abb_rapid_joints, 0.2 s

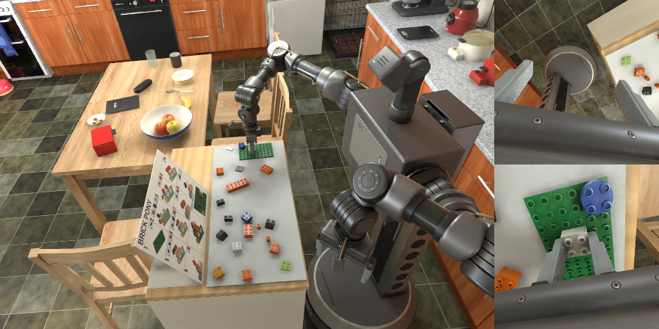R joints 106 63 -122 112 -71 0 -36, 436 -445 36, 0 0 -100, -12 -99 0, 30. L joints 153 51 -121 135 -80 41 -153, 349 341 301, 0 0 -100, 64 -77 0, 110. Torso joints 723. Base. Camera 600 730 1078, -8 -72 -69, -98 19 -8
T_ROB_R: MoveAbsJ [105.7,62.7,-121.9,111.6,-70.8,0.0,-36.1], vmax, fine, tool0;
T_ROB_R: g_MoveTo 30.5;
T_ROB_L: MoveAbsJ [152.9,51.5,-120.8,135.2,-79.6,40.8,-153.4], vmax, fine, tool0;
T_ROB_L: g_MoveTo 110.0;
Set_torso [723.4];
Set_base [0.0,0.0,0.0];

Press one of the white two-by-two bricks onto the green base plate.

T_ROB_R: MoveAbsJ [105.2,62.8,-122.1,111.5,-70.3,-0.2,-36.3], vmax, fine, tool0;
T_ROB_R: g_MoveTo 1.2;
T_ROB_L: MoveAbsJ [152.9,51.1,-120.8,134.8,-79.6,40.9,-153.5], vmax, fine, tool0;
Set_torso [722.5];
Set_base [0.1,0.0,0.0];
